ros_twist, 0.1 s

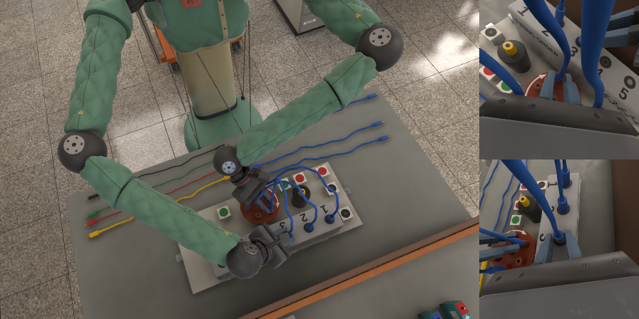R 926 -35 994, -19 69 -70, 96 27 0, 24. L 820 -47 980, 61 36 -70, 51 -86 0, 18. Base. Camera 1082 -183 1952, -42 10 -90, 35 93 -6

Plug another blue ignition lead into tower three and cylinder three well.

right_twist: {linear: {x: 0.009, y: -0.040, z: 0.050}, angular: {x: 0.00, y: 0.00, z: 0.00}}
right_gripper: {position: 0.024}
left_twist: {linear: {x: -0.098, y: -0.053, z: 0.078}, angular: {x: 0.00, y: 0.00, z: 0.00}}
left_gripper: {position: 0.018}
cmd_vel: {linear: {x: 0.000, y: 0.000}, angular: {z: 0.00}}
